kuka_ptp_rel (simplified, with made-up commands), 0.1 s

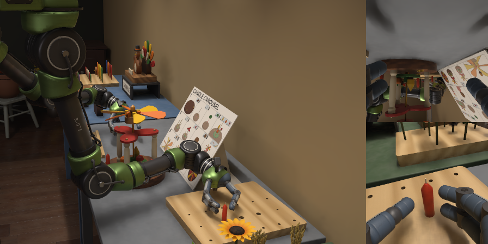R joints 13 8 88 107 78 5, 420 -524 65, -61 -71 -34, -76 65 0, 28, tips 0 -23 145, 12 21 147, -12 22 146. L joints 15 41 43 71 -83 151, 661 166 72, -33 -79 -51, 90 -43 9, 90, tips 0 54 145, 12 -53 146, -12 -53 146. Torso joints 555. Base. Camera -493 -1123 685, 73 61 -32, 65 -76 3

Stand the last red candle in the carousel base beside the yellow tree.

R: PTP_REL {A1 0.32, A2 -0.34, A3 0.06, A4 -0.02, A5 -0.39, A6 0.18}
R: GRIP(27.8)
